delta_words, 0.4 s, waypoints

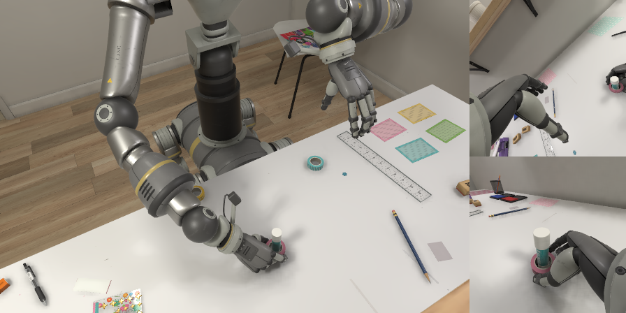R 51 699 385, 47 77 43, 67 1 -75, 30, tips 13 10 105, 13 66 105, 5 38 54, -8 36 47, -18 35 43. L 186 428 517, 0 100 0, -47 0 88, 81, tips 13 10 103, 18 -89 104, 3 -90 105, -11 -90 102, -24 -88 86. Camera 711, -4 71 70, 100 6 0

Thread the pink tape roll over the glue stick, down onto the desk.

R right 0 tipaway 0 open 16t499491500i499514499m500500505r500498505l500499505 L right 0
